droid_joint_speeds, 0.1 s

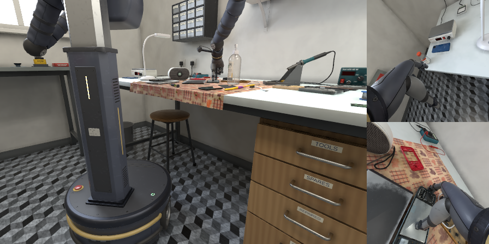R joints -19 84 -20 105 37 -27 54, 413 -478 776, -3 0 -100, 99 -11 -3, 96, tips 16 -9 123, 24 106 124, 6 106 125, -10 40 66, -21 39 60. L joints 2 39 7 144 37 -102 27, 393 290 961, 0 0 -100, -100 0 0, 96, tips 15 12 123, 23 -106 124, 6 -106 125, -10 -40 67, -21 -39 60. Torso joints 703. Base. Camera -811 -434 856, 95 12 -29, 12 -99 0

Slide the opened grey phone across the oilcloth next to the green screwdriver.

[-0.56, 0.46, 0.05, 0.19, -1.01, 0.25, 1.40, 0.00, 0.000, 0.000, 0.000, 0.000, 0.000, 0.000, 0.016, 0.006, -0.001, 0.000, 0.000, 0.000, 0.000, 0.000, 0.000, 0.00, 0.00, 0.00, 0.00, 0.00, 0.00, 0.00, 0.00, 0.000, 0.000, 0.000, 0.000, 0.000, 0.000, 0.000, 0.000, 0.000, 0.000, 0.000, 0.000, 0.000, 0.000, 0.000, 0.000, 0.000, 0.000, 0.00]
